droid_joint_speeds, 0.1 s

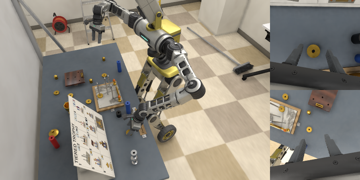R joints 103 84 -77 134 -80 94 34, 336 -289 293, 28 9 -96, 30 -95 0, 50. L joints 93 74 -123 105 -100 35 4, 449 335 44, 38 -23 -90, -51 -86 0, 62. Torso joints 388. Base. Camera 735 944 1106, -34 -60 -73, -85 52 -4

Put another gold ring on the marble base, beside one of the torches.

[0.00, -0.01, 0.00, -0.01, 0.00, 0.00, 0.00, 0.54, -0.17, -0.10, -0.03, -0.12, -0.06, -0.18, 0.04, 0.44, 0.000, 0.000, 0.000, 0.00]
